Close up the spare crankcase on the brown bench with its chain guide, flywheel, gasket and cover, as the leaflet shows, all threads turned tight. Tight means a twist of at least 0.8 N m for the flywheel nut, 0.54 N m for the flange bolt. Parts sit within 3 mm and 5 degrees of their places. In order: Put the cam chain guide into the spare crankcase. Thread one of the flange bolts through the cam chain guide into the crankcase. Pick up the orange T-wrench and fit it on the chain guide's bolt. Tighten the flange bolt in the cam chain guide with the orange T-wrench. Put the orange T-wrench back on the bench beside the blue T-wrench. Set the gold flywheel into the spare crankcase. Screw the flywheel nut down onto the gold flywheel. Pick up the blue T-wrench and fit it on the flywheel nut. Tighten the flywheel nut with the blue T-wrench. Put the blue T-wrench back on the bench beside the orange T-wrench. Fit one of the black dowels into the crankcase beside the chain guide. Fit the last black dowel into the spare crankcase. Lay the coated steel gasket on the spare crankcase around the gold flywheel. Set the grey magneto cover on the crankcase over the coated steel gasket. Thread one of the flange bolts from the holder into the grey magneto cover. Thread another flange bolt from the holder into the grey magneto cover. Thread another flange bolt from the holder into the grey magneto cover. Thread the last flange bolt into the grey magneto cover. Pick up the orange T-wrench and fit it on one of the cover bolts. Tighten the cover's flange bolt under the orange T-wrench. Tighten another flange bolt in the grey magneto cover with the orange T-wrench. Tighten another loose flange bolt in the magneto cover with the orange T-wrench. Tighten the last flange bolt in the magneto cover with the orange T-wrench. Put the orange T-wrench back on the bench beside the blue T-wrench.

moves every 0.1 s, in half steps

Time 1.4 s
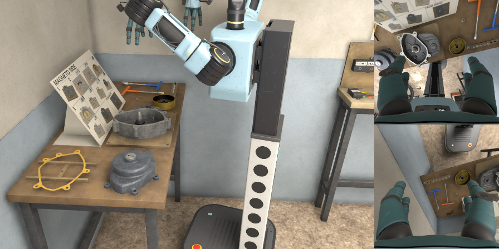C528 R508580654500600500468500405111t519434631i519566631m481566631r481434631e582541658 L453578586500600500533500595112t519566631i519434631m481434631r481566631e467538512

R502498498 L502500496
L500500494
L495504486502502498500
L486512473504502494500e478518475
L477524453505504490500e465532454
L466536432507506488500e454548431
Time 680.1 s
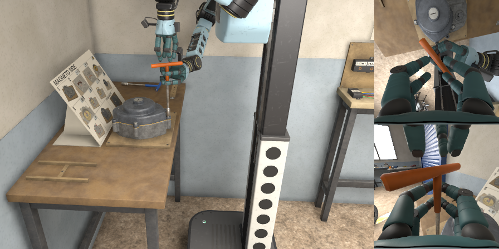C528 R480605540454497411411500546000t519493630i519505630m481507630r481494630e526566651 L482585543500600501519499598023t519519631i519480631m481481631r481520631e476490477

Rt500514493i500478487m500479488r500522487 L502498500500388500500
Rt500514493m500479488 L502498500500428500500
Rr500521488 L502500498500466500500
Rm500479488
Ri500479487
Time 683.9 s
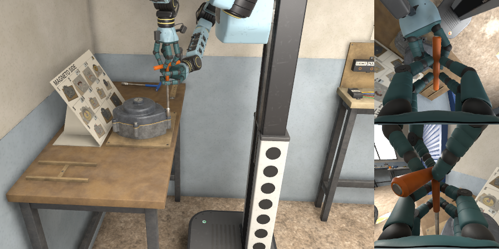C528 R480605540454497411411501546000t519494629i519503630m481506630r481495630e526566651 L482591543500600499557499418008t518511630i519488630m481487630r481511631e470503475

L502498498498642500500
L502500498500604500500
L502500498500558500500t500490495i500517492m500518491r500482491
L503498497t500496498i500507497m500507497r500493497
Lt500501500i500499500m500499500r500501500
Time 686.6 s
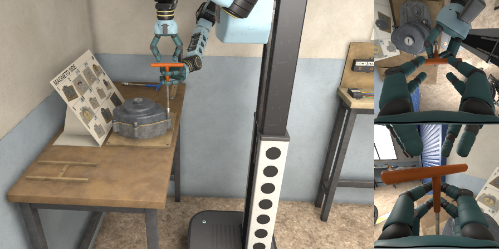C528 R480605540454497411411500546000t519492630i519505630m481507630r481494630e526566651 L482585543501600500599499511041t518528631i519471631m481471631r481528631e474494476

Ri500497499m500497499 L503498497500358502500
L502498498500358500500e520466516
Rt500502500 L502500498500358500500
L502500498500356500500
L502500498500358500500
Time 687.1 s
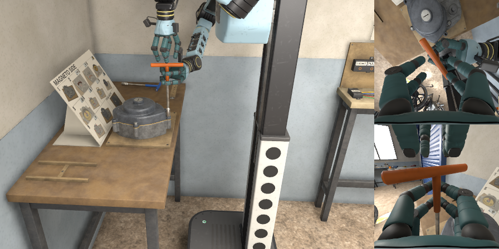C528 R480605540454497411411500546000t519492630i519505630m481507630r481494630e526566651 L482585543501600500550499587041t518528631i519471631m481471631r481528631e478486480

Rt500502499 L503498497500358500500e531460528
L504498499500358502500
L504498499500358502500
Rr500503499 L502500500500358500500
L502498498500358500500
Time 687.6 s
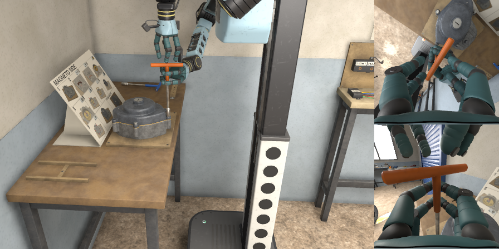C528 R480605540454496411411500546000t519492630i519505630m481507630r481494630e526566651 L482585543500600501441499581041t518528631i519471631m481471631r481528631e485478486

L502500498500356500500
L502498498500358500500
L502500498500358500500
L502498498500358500500
L502500498500358500500e543482540
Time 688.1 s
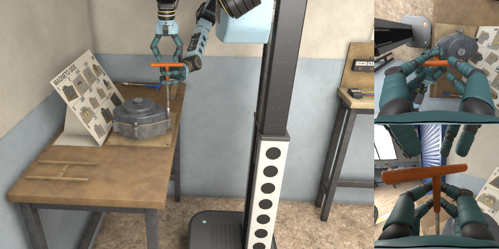C528 R480605540454497411411500546000t519492630i519506630m481507630r481494630e526566651 L482585543499600500401499489041t518528631i519471631m481471631r481528631e495471495

L502498498500358500500e526490525
L502500498500358500500e511496514
Rm500496499r500504499 L502500498500364500500
L502500498500400500500
hold
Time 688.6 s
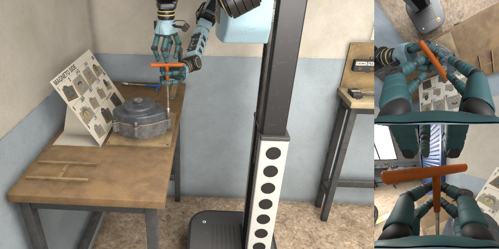C528 R480605540454497411411500546000t519492630i519506630m481507630r481494631e526566651 L481585543499600499454499411041t518528631i519471631m481471631r481528631e500469500

Ri500496499 L503498497500480500500
hold
hold
hold
hold
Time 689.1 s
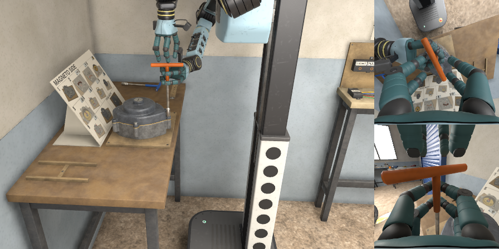C528 R480605540454497411411500546000t519492630i519505631m481507630r481494631e526566651 L482585543500600499462499407041t518528631i519471631m481471631r481528631e501469501

hold
Le490504492
Le480508484
L503500497500498500500e475510479
Rr500503498 L502508500500460500500e490508502
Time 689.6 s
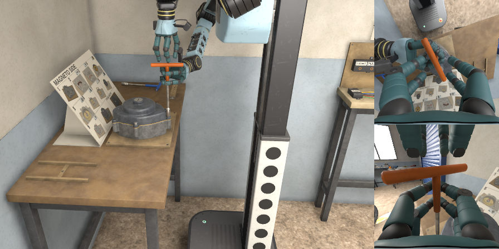C528 R480605541454497411411500546000t519492630i519505631m481507630r481494631e526566651 L482585543500600499463499407041t518528631i519471631m481471631r481528631e499470499

L502518502500416500500e511504530
L502526502500412500500e515506542
L502528502500444502500e508508535
L502524500e496510519
L502518498t500496500i500503500m500503500r500497500e490510508
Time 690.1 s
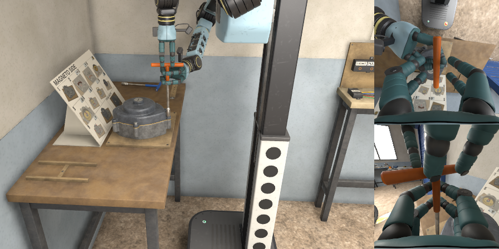C528 R480605541454496411411500546000t519492630i519505631m481507630r481494630e526566651 L482590544500600498505498400041t518528631i519471631m481471631r481528631e500471505

Ri500497498 L501512496t500495500i500504500m500505500r500495500
L501506496502500500500t500495500
Lt500495500i500504500m500505500r500496500
Rm500497499 Lt500495500i500504500m500505500r500496500
L504498499t500495500i500504500m500505500r500496500
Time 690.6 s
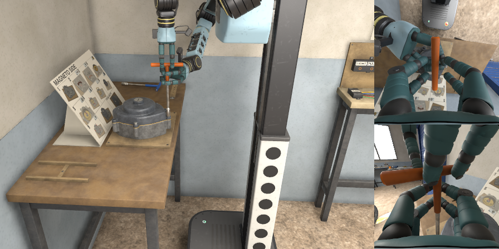C528 R480605540454497411411500546000t519492630i519505630m481507630r481494630e526566651 L482591543500600499505499400027t518520631i519477631m481478631r481522631e499472505

Lt500495500i500504500m500505500r500496500
Lt500495500i500504500m500505500r500496500
Lt500495500i500504500m500505500r500496500
Lt500495500i500504500m500505500r500496500
Lt500495500i500504500m500505500r500496500
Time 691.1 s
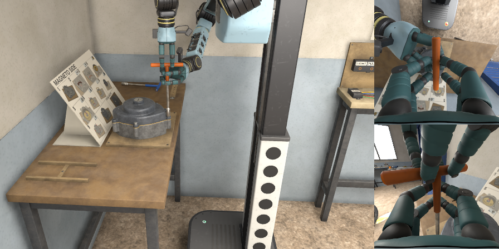C528 R480605540454497411411500546000t519492630i519505630m481507630r481494630e526566651 L482591543500600499505499400014t518513631i519482631m481485631r481516631e499472505

Lt500495500i500504500m500505500r500496500
Lt500499500i500504500m500505500r500496500
Lt500498499i500502499m500503499r500498499
Lt500492496i500511496m500511495r500489496
Lt500485493i500519491m500519490r500481491
L502500498500502500500t500484492i500523489m500523488r500478489
L502500498500536500500
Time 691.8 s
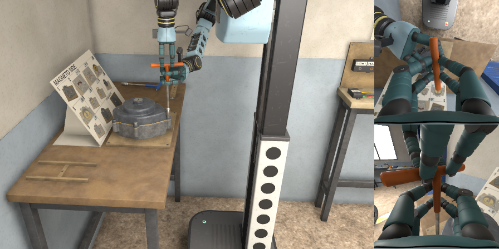C528 R480605540454497411411500546000t519492630i519505630m481507630r481494630e526566651 L482591543500600499505499400008t518509630i519485630m481488631r481513630e499472505

L503500497500578500500
L503500495500614500500
Rr500504499 L503500495500628500500
L501500496500634500500
L502500498500634500500
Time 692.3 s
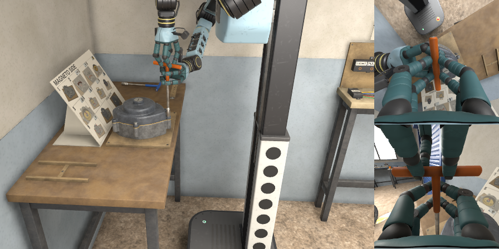C528 R480605540454497411411500546000t519492630i519505630m481507631r481494631e526566651 L482591543500600499436499423008t518509630i519485630m481489630r481512630e492475499

L503500495500634500500
L503500497500634502500
L503500495500634502500
L503500497500634500500
L503500497500634500500
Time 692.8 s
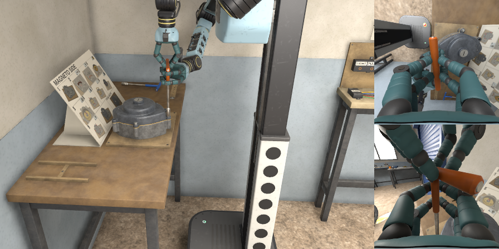C528 R480605541454497411411500546000t519492630i519505630m481507631r481494631e526566651 L482591543499600500401499512008t518509630i519485630m481489631r481512630e484480491

L502500498500634500500
L502500498500634500500
L502500498500636500500
Rt500507497i500490495m500490495r500510495 L502500498500636500500
Rt500513494i500481490m500481490r500519490 L503500497500636500500
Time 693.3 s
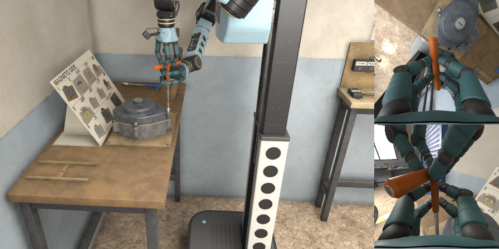C528 R480605540454497411411500546000t519492630i519505630m481507630r481494631e526566651 L482591543500600501456500590008t518509630i519485630m481489631r481512630e477488483

Rt500515493i500478487m500478487r500522487 L503500497500634500500
L503500497502632500500
L503500497502598500500
L502500498500556500500t500488495i500519492m500519491r500482492
Lt500495498i500508497m500508497r500492497
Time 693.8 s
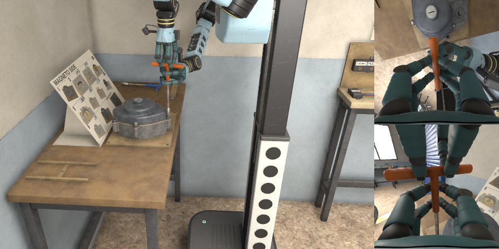C528 R480605540454497411411500546000t519493630i519504630m481506630r481495630e526566651 L482591543500600501532499595008t518509630i519485630m481489630r481513630e473494479

L503498497500506500500t500501500i500499500m500499500r500501500
Lt500503500i500497500m500497500r500503500
Lt500504500i500495500m500495500r500504500
L502500498t500508500i500493500m500494500r500506500
Lt500509500i500497500m500495500r500506500
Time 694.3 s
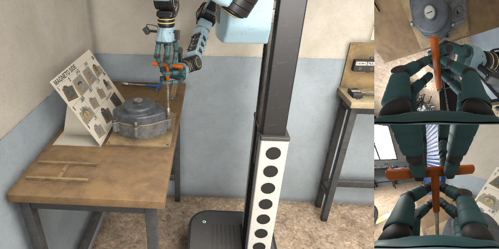C528 R480605540454497411411500546000t519494630i519503630m481506630r481495630e526566651 L482591543500600501537499593018t519515631i519480630m481484631r481518631e473494479

Lt500505500i500500501
Rm500479488 Lm500498500r500500501
Lr500498500
L503494497r500498500e504492501
L503478497
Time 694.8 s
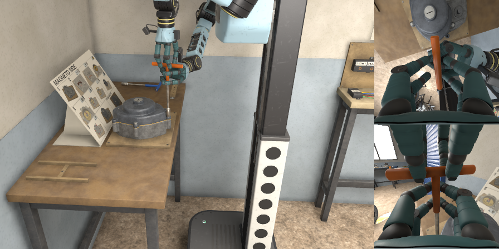C528 R480605540454497411411500546000t519494630i519504630m481506630r481495630e526566651 L482591543501600501537499593024t519520631i519480631m481481631r481520631e473494479

L502460498500496500500
L502460498500464500500
Rt500512494i500481489m500481490r500519489 L502474498500422500500
Rt500505497i500491495m500491495r500510495 L503488497500388500500e519468512
Rt500500499i500499499m500499499r500501499 L504496499500372500500e521466520
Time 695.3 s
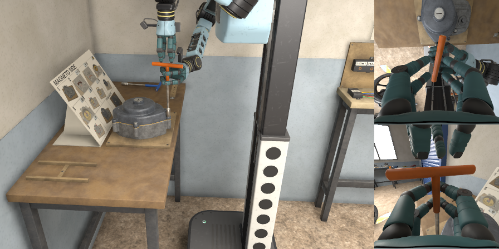C528 R480605540454497411411500546000t519493630i519504630m481506630r481495630e526566651 L482585543500600501502499600024t519520631i519480631m481480631r481520631e476489478

Rt500500499i500499499m500499499 L502498500500368500500
Ri500499499m500499499 L502500500500368500500
Rt500501500m500498499 L502500498500366500500e529464529
L502498498500366500500
L502498498500366500500
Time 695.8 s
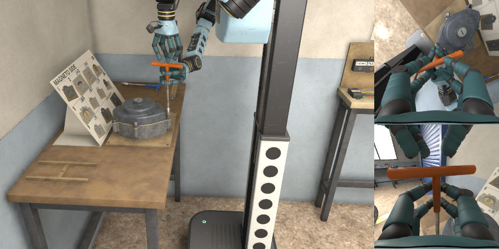C528 R480605540454497411411500546000t519492630i519505630m481508630r481494630e526566651 L482585543499600501419499558024t519520631i519480631m481480631r481520631e482481484

L502498498500366500500
L502500500500368500500
Ri500497499 L502500498500366500500
L502500500500366500500
Rt500502499m500497499 L502498498500366500500
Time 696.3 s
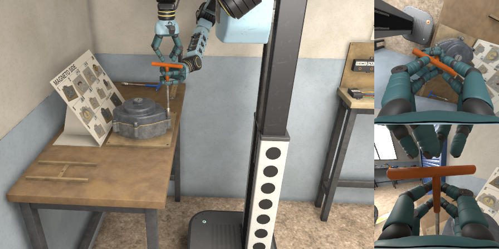C528 R480605540454497411411500546000t519492630i519505630m481508630r481494630e526566651 L482585543499600500407499464023t519520631i519480631m481480631r481520631e490474491

L502498498500368500500
Rr500503499 L503498497500370500500
L502500498500402500500
L502500498
L502500498500480500500
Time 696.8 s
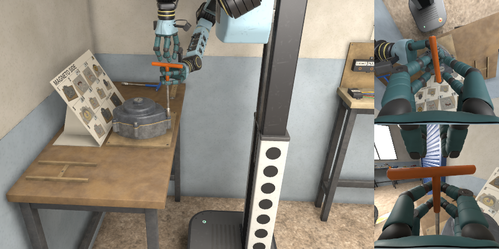C528 R480605541454496411411500546000t519492630i519505630m481507630r481494630e526566651 L482585543500600499461499408023t519520631i519480631m481480631r481520631e498470499

hold
hold
hold
L503508497500488500500
Ri500497499 L506518499500476500500
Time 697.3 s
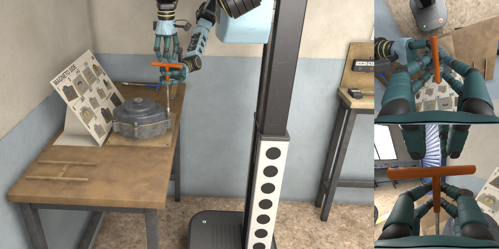C528 R480605540454497411411500546000t519492630i519505630m481507630r481494630e526566651 L482585543500600499464499407023t519520631i519480631m481480631r481520631e498470499

L504526499500478500500
L503528497
Rt500502500 L503524497
L503518497t500496500i500506500m500504500r500495500
Rm500496499 L502510498
